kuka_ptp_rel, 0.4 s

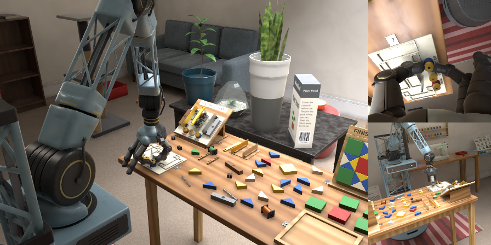R joints -13 36 16 120 -17 27 -120, 545 252 26, -3 2 -100, -95 32 4, 19, tips 0 -23 158, 30 108 170, 0 19 160, -30 109 169. Torso joints 436. Base. Camera -212 -713 754, 64 65 -41, 71 -71 -2

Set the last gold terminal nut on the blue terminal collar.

PTP_REL {A1 -0.08, A2 -0.18, A3 -0.04, A4 0.05, A5 0.17, A6 0.05, A7 0.51}
GRIP(22.0)
SET_thumb({thumb_x 0.0, thumb_y -3.8, thumb_z 1.1})
SET_middle({middle_x 0.0, middle_y 3.4, middle_z 0.7})
